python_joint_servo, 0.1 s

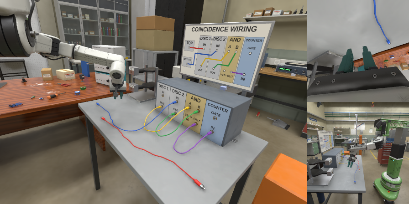R joints -57 84 104 102 -48 -81 -100, 846 137 101, 37 39 -84, -73 68 0, 28. Torso joints 511. Base. Camera 187 -531 457, 79 48 -39, 54 -84 5
arm.servo_j([-0.992, 1.459, 1.818, 1.774, -0.832, -1.419, -1.743])
arm.gripper.move(0.028)
torso.move(0.511)
base.move(0.000, 0.000, 0.000)

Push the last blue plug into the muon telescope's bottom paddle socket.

arm.servo_j([-1.046, 1.443, 1.828, 1.707, -0.825, -1.438, -1.801])
